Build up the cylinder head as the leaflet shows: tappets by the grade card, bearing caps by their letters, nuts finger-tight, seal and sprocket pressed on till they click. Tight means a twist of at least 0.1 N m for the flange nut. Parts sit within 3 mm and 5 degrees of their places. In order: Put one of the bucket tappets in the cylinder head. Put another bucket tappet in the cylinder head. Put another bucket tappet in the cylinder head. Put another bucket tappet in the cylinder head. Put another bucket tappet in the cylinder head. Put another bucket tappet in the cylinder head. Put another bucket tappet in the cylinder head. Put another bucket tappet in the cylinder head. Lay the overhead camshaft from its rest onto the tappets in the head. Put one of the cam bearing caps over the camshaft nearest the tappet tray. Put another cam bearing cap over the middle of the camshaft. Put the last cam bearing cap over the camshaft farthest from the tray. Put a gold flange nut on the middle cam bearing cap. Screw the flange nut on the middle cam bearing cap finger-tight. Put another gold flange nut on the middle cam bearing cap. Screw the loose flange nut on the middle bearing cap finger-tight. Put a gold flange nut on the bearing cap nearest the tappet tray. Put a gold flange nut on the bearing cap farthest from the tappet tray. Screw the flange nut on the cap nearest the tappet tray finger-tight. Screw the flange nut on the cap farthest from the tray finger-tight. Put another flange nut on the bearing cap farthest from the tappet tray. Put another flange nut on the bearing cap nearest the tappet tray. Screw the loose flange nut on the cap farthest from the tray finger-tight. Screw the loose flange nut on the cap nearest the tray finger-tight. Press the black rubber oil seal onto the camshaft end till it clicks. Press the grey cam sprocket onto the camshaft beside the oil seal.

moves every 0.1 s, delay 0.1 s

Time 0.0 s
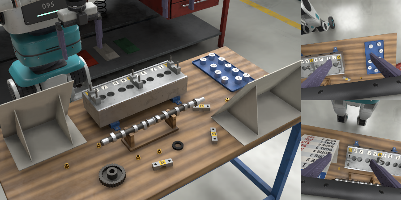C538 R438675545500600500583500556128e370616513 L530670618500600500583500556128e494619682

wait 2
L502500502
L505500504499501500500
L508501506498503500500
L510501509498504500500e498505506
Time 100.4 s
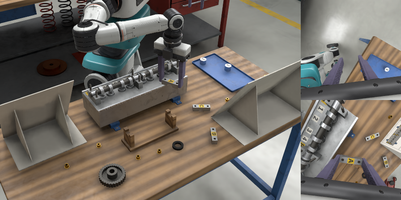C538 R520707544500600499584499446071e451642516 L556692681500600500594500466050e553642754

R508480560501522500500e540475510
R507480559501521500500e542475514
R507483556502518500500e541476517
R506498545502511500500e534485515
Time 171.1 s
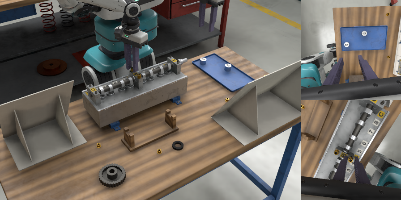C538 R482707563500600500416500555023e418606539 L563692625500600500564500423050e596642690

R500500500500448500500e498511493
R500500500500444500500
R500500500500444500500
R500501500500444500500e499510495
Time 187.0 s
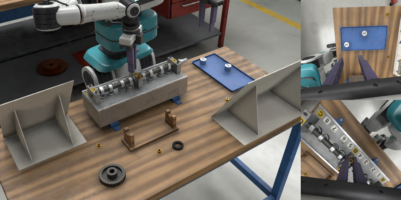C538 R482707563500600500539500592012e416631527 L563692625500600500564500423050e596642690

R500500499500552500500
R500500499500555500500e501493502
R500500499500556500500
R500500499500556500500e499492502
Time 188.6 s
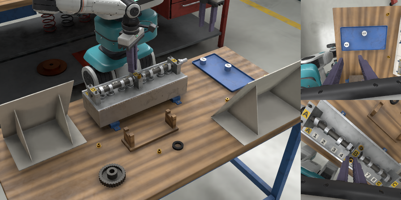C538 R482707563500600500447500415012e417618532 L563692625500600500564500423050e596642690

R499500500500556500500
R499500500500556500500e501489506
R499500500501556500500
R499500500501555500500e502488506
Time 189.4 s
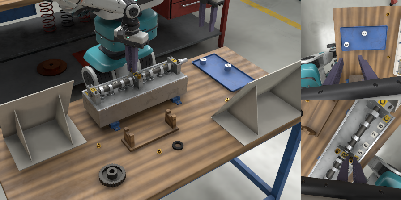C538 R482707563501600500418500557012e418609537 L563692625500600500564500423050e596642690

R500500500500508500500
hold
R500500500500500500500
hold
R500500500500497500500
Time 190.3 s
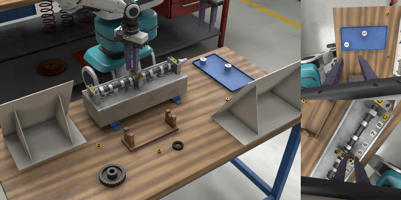C538 R482708563500600500412500547023e418609537 L563692625500600500564500423050e596642690

R500500500500445500500
R500500499499444500500e500509495
R500500500499444500500
R500500501500444500500
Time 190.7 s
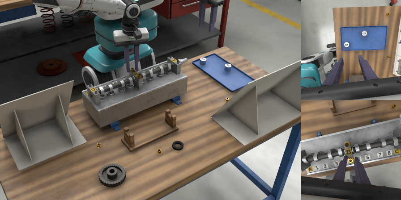C538 R482707563500600500405500469023e417614534 L563692625500600500564500423050e596642690

R500501500500444500500e499510496
R500501499500444500500
R500500500500444500500
R500500500500444500500e500507497
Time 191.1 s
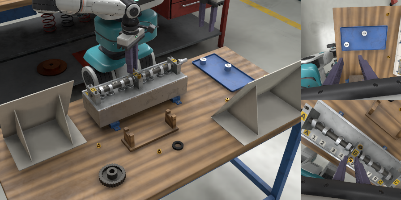C538 R482708563500600500461500408023e417619532 L563692625500600500564500423050e596642690

R500500500500444500500
R500500500500444500500
R500500500500445500500
R500500500500445500500e501505499
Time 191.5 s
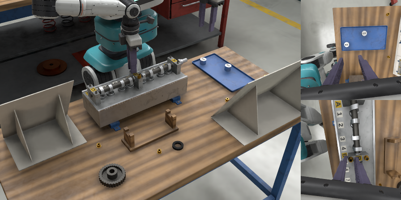C538 R482708563501600500543500409023e416623530 L563692625500600500564500423050e596642690

R500500500500444500500
R500500500499444500500
R500500500499444500500e502506498
R500500500500444501500
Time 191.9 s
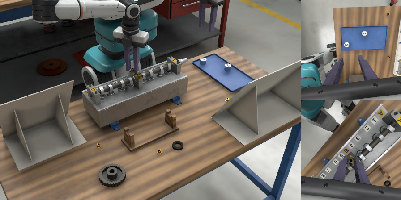C538 R482708563501600500596499471023e416626529 L563692625500600500564500423050e596642690

R500500500500444501500
R500500500500444500500e500505499
R500500500500444500500
R500500500500446500500
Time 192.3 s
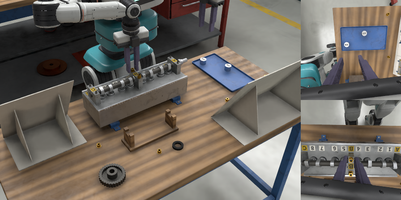C538 R482708563500600500585500552023e416628528 L563692625500600500564500423050e596642690

R500500500500451500500e501504499
R500500500500459500477
R500500500499476500500
hold
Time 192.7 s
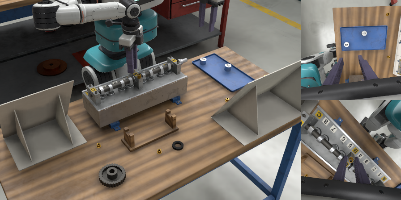C538 R482707563500600500528500596023e416631527 L563692625500600500564500423050e596642690

R500500500500499500500
hold
hold
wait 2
R500500500500516500500
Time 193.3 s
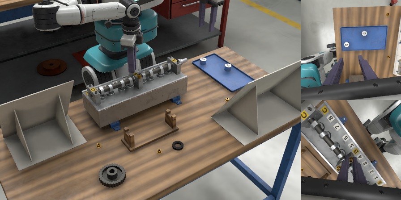C538 R482708563500600500521500598012e416631527 L563692625500600500564500423050e596642690

R500500500500533500500
R500500500500544500500e501494502
R500500500500550500500
R500500499500552500500
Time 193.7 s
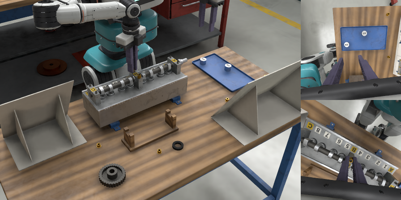C538 R482708563500600500567500574012e416630528 L563692625500600500564500423050e596642690

R500500499500553500500e500493502
R500500499500553500500
R500500499500553500500e499492502
R500500499500553500500
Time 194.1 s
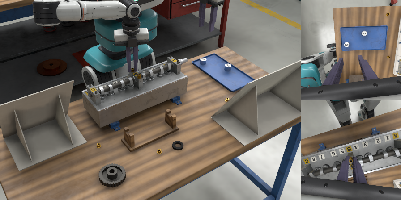C538 R482708563500600500600500505012e417627528 L563692625500600500564500423050e596642690

R499500499500553500500
R499500499500554500500e499493503
R499500499500554500500
R499500499500553500500
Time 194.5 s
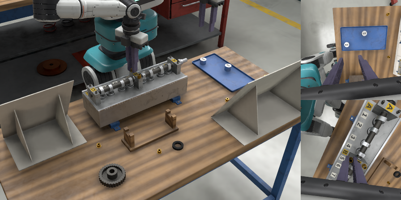C538 R482708563500600500572500431012e417624529 L563692625500600500564500423050e596642690

R499500499500553500500e500490504
R499500499500553500500
R499500500500553500500
R499500500500553500500
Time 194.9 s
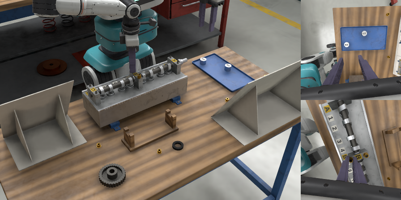C538 R482708563500600500501500400012e417621531 L563692625500600500564500423050e596642690

R499500500500552500500e502490505
R499500500500547500500
R499500500500541500500
R499500500500538500500
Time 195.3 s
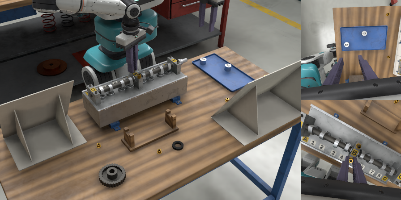C538 R482708563500600500434500425012e417618532 L563692625500600500564500423050e596642690

R499500500500537500500e502492504
R499500500500534500500
R499500500500531500500
R499500500500525500500
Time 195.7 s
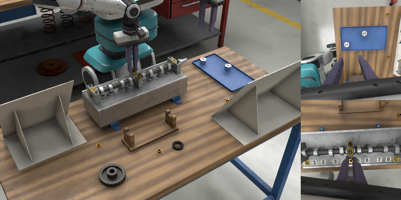C538 R482708563501600500405501468012e417615534 L563692625500600500564500423050e596642690

R499500500500519501500
R499500500500511501500
hold
hold
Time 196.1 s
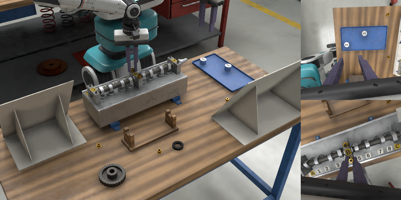C538 R482708563500600500400500490013e418614534 L563692625500600500564500423050e596642690

R499500499500501500513
hold
hold
hold
R501499500 L500501499500499500476
